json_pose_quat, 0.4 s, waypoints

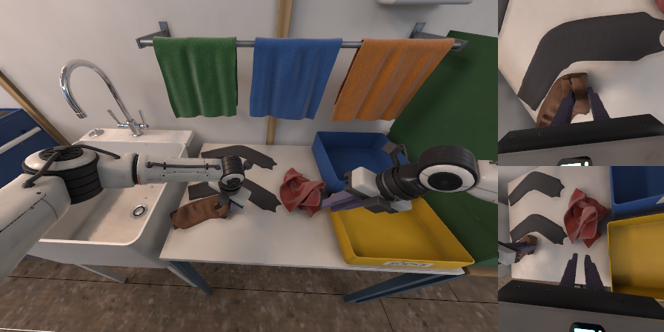R 415 -241 931, 29 30 -91, -24 -89 -38, 18. L 494 81 800, 19 14 -97, -46 -86 -22, 34. Base. Head 0 45. Camera 151 0 1360, 71 0 -71, 0 -100 0
{"right": {"position": [0.415, -0.241, 0.931], "rotation": [0.176, -0.965, 0.147, -0.125], "gripper": 0.018}, "left": {"position": [0.494, 0.081, 0.800], "rotation": [0.094, -0.961, 0.247, -0.077], "gripper": 0.034}, "base": [0.000, 0.000, 0.000], "head": [0.000, 0.787]}

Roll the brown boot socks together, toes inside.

{"left": {"position": [0.493, 0.081, 0.798], "rotation": [0.093, -0.961, 0.247, -0.077]}, "head": [0.002, 0.787]}
